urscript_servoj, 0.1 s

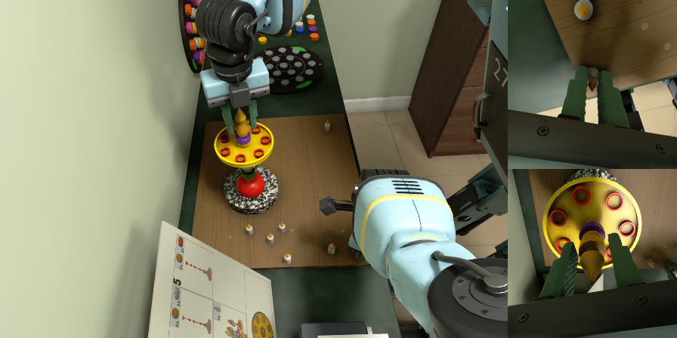R joints 114 6 -93 59 -83 91 127, 577 -29 1058, 0 0 -100, -96 -28 0, 34. L joints 111 31 -126 123 73 -60 -115, 341 142 852, 0 0 -100, -50 -87 0, 13. Torso joints 476. Base. Camera 498 485 1535, 8 -64 -77, -100 -3 -8
servoj([1.9863, 0.1048, -1.6277, 1.0332, -1.4459, 1.5904, 2.2124]) # right
rq_move(176) # right
servoj([1.9451, 0.5455, -2.2046, 2.1437, 1.2811, -1.0450, -2.0074]) # left
rq_move(226) # left
set_torso([0.476])
set_base([0.000, 0.000, 0.0000])

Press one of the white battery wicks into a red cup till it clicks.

servoj([1.9865, 0.1053, -1.6276, 1.0339, -1.4463, 1.5896, 2.2147]) # right
rq_move(161) # right
rq_move(255) # left
